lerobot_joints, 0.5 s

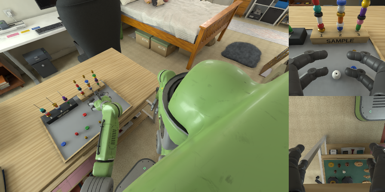R joints 51 -34 68 80 118 150 -22, 286 -449 -5, 0 0 -100, 1 100 0, 126, tips 18 -74 147, 18 74 147, -18 74 147, -18 -74 147. L joints -50 8 30 67 116 73 -60, 593 -170 52, 86 -7 -50, -8 -100 -1, 33, tips 18 25 131, 18 -24 131, -18 -24 130, -18 24 130. Torso joints 633. Base. Camera 82 -56 671, 40 -44 -81, -74 -68 0
{"right_j1.pos": 50.7, "right_j2.pos": -33.8, "right_j3.pos": 67.5, "right_j4.pos": 79.6, "right_j5.pos": 118.4, "right_j6.pos": 149.7, "right_j7.pos": -21.8, "right_grip.pos": 100, "right_thumb_x.pos": 18.4, "right_thumb_y.pos": -73.8, "right_thumb_z.pos": 146.7, "right_index_x.pos": 18.4, "right_index_y.pos": 73.7, "right_index_z.pos": 146.7, "right_middle_x.pos": -18.4, "right_middle_y.pos": 73.7, "right_middle_z.pos": 146.7, "right_ring_x.pos": -18.4, "right_ring_y.pos": -73.7, "right_ring_z.pos": 146.7, "left_j1.pos": -49.8, "left_j2.pos": 7.6, "left_j3.pos": 29.7, "left_j4.pos": 66.8, "left_j5.pos": 115.7, "left_j6.pos": 73.0, "left_j7.pos": -59.6, "left_grip.pos": 26, "left_thumb_x.pos": 18.4, "left_thumb_y.pos": 24.8, "left_thumb_z.pos": 130.5, "left_index_x.pos": 18.4, "left_index_y.pos": -24.5, "left_index_z.pos": 130.7, "left_middle_x.pos": -18.4, "left_middle_y.pos": -24.0, "left_middle_z.pos": 130.2, "left_ring_x.pos": -18.4, "left_ring_y.pos": 23.8, "left_ring_z.pos": 130.2, "t1.pos": 633.1, "forward.pos": 0.0, "left.pos": 0.0, "turn_left.pos": 0.0}

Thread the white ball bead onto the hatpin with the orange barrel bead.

{"right_j1.pos": 50.7, "right_j2.pos": -33.8, "right_j3.pos": 67.5, "right_j4.pos": 79.6, "right_j5.pos": 118.4, "right_j6.pos": 149.7, "right_j7.pos": -21.8, "right_grip.pos": 100, "right_thumb_x.pos": 18.4, "right_thumb_y.pos": -73.8, "right_thumb_z.pos": 146.7, "right_index_x.pos": 18.4, "right_index_y.pos": 73.6, "right_index_z.pos": 146.7, "right_middle_x.pos": -18.4, "right_middle_y.pos": 73.6, "right_middle_z.pos": 146.7, "right_ring_x.pos": -18.4, "right_ring_y.pos": -73.6, "right_ring_z.pos": 146.7, "left_j1.pos": -49.5, "left_j2.pos": 8.2, "left_j3.pos": 27.8, "left_j4.pos": 65.4, "left_j5.pos": 115.9, "left_j6.pos": 70.3, "left_j7.pos": -56.8, "left_grip.pos": 17, "left_thumb_x.pos": 18.4, "left_thumb_y.pos": 18.3, "left_thumb_z.pos": 130.5, "left_index_x.pos": 18.4, "left_index_y.pos": -19.4, "left_index_z.pos": 130.7, "left_middle_x.pos": -18.4, "left_middle_y.pos": -20.0, "left_middle_z.pos": 130.2, "left_ring_x.pos": -18.4, "left_ring_y.pos": 19.8, "left_ring_z.pos": 130.2, "t1.pos": 633.1, "forward.pos": -0.1, "left.pos": 0.1, "turn_left.pos": 0.0}
